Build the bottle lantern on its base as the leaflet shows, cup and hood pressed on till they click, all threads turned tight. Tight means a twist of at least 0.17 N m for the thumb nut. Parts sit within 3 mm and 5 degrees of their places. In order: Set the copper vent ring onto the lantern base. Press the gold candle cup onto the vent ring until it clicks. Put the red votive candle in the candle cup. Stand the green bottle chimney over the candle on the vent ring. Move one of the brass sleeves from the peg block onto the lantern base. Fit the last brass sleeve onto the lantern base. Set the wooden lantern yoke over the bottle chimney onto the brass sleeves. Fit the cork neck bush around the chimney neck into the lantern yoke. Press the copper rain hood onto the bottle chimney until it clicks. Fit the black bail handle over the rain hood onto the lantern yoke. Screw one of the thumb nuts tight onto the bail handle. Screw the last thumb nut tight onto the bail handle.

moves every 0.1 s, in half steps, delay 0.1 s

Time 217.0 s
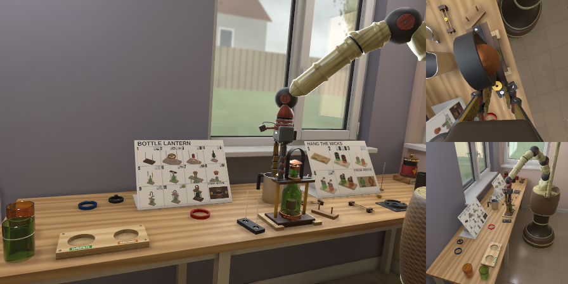C509 R567568522500600500508500400029e647437493

R503496499501392498500
R501496498500386500500
R501496498500386500500
R503496499500394500490
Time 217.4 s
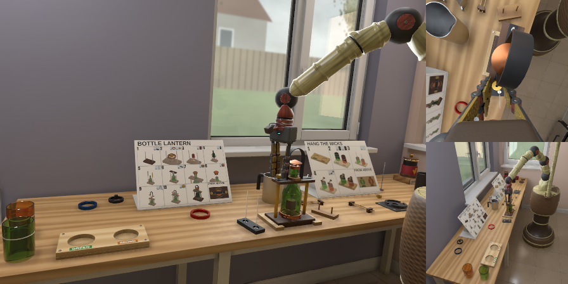C509 R567568522500600500570500428029e647438493

R503496499500430500500
R503496499500478500500
R503496499500540500500
R503496499500588500500
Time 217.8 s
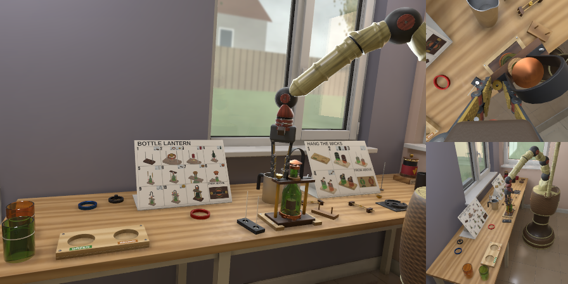C509 R567568522500600500596500470028e647438493

R501496498502612501500
R501496498502616501500
R501496498499616502495
R501496498499608502510
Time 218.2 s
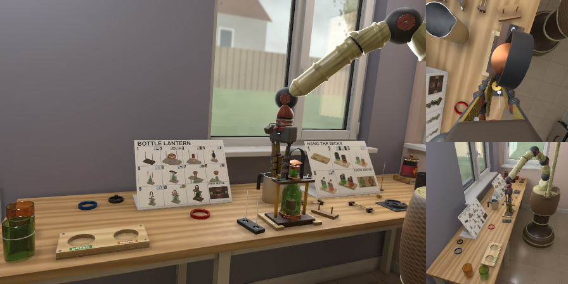C509 R567568522501600500554500416023e647438493

R503496499500568500506
R503496499500518500500
R503496499500458500500
R503496499502412501500
